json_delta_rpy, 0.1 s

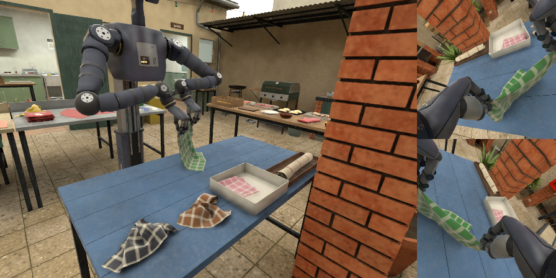R 381 -23 216, -8 -5 -100, 84 53 -10, 0, tips 15 42 124, 22 52 126, 6 51 125, -13 47 122, -28 49 109. L 291 165 216, -10 -4 -99, -95 -31 10, 0, tips 15 -43 124, 22 -53 126, 5 -51 125, -13 -47 122, -27 -49 109. Base. Camera 1105 -740 529, -57 75 -32, 79 62 4

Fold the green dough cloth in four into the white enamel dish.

{"right": {"position": {"x": 10.1, "y": 5.6, "z": 8.8}, "rotation": {"roll": -0.2, "pitch": 0.7, "yaw": -0.5}}, "left": {"position": {"x": 11.0, "y": 6.1, "z": 8.9}, "rotation": {"roll": -0.3, "pitch": 0.5, "yaw": -0.5}}}
